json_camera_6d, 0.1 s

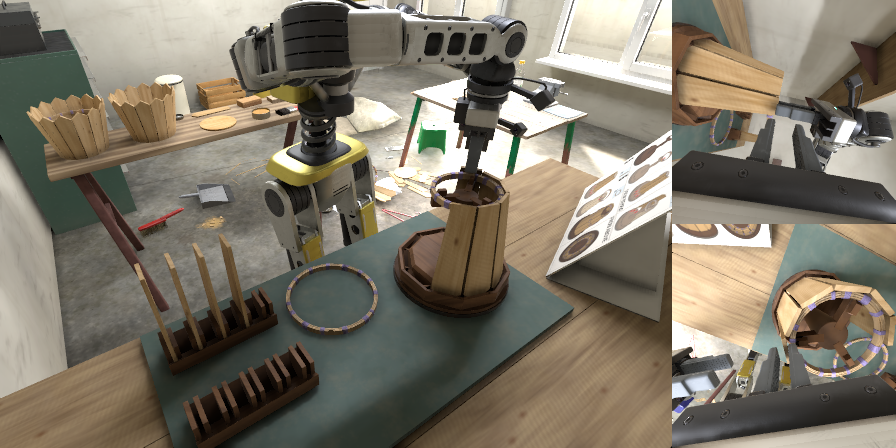R 249 -112 719, 3 78 62, -35 59 -73, 14. L 282 -166 785, -35 56 -75, -1 -81 -59, 26. Base. Camera 568, -1 -81 -59
{"right": {"position": [0.249, -0.112, 0.719], "rotation": [0.935, 0.201, -0.293, -0.354, 0.587, -0.728], "gripper": 0.014}, "left": {"position": [0.282, -0.166, 0.785], "rotation": [0.936, 0.198, -0.291, -0.012, -0.807, -0.591], "gripper": 0.026}, "base": [0.000, 0.000, 0.000]}

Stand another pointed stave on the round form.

{"right": {"position": [0.248, -0.110, 0.717], "rotation": [0.935, 0.200, -0.292, -0.353, 0.586, -0.729], "gripper": 0.014}, "left": {"position": [0.283, -0.166, 0.785], "rotation": [0.936, 0.199, -0.291, -0.012, -0.807, -0.591], "gripper": 0.026}, "base": [0.000, 0.000, 0.000]}
